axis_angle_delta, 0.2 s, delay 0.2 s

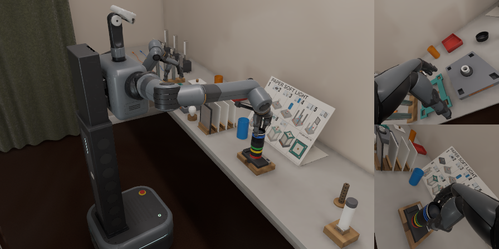R 438 -550 183, 0 1 -100, 89 46 0, 47, tips 18 16 124, 26 79 124, 6 79 125, -13 42 57. L 457 208 170, 0 0 -100, -100 0 0, 96, tips 17 13 122, 29 -106 123, 6 -107 125, -18 -107 121. Base. Camera -453 -1362 902, 47 72 -51, 84 -54 0

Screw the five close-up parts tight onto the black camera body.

right position: 0.0 -0.4 -0.3; rotation: -0.01 0.00 -1.00 39.2; gripper: 3.2; thumb: 0.0 1.3 -0.2; index: -0.1 -0.8 -0.1; middle: 0.0 -0.7 -0.2; ring: 0.0 0.0 0.0
left position: 0.1 -0.1 0.0; rotation: 0.98 0.16 0.07 0.1
base: 0.0 0.0 0.0
